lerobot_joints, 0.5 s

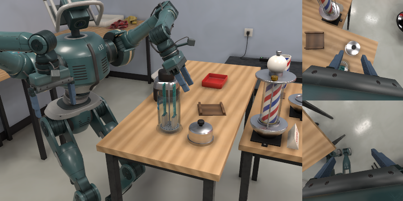R joints -19 129 35 106 -53 89 -146, 390 -310 230, 0 0 -100, 0 -100 0, 110. L joints 128 18 -117 84 -83 79 -94, 574 119 216, 45 21 -87, 45 -89 2, 54. Torso joints 310. Base. Camera 1222 -668 644, -66 61 -43, 69 72 -4
{"right_j1.pos": -19.3, "right_j2.pos": 128.5, "right_j3.pos": 35.0, "right_j4.pos": 106.0, "right_j5.pos": -52.7, "right_j6.pos": 89.0, "right_j7.pos": -145.9, "right_grip.pos": 100, "left_j1.pos": 127.7, "left_j2.pos": 18.2, "left_j3.pos": -116.9, "left_j4.pos": 83.5, "left_j5.pos": -82.7, "left_j6.pos": 78.7, "left_j7.pos": -93.7, "left_grip.pos": 49, "t1.pos": 310.3, "forward.pos": 0.0, "left.pos": 0.0, "turn_left.pos": 0.0}

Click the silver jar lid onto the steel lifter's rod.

{"right_j1.pos": -19.3, "right_j2.pos": 128.5, "right_j3.pos": 35.0, "right_j4.pos": 106.1, "right_j5.pos": -52.6, "right_j6.pos": 89.0, "right_j7.pos": -145.9, "right_grip.pos": 100, "left_j1.pos": 108.3, "left_j2.pos": 10.2, "left_j3.pos": -112.5, "left_j4.pos": 46.2, "left_j5.pos": -68.5, "left_j6.pos": 86.7, "left_j7.pos": -119.0, "left_grip.pos": 49, "t1.pos": 310.3, "forward.pos": -0.1, "left.pos": 0.0, "turn_left.pos": 0.0}
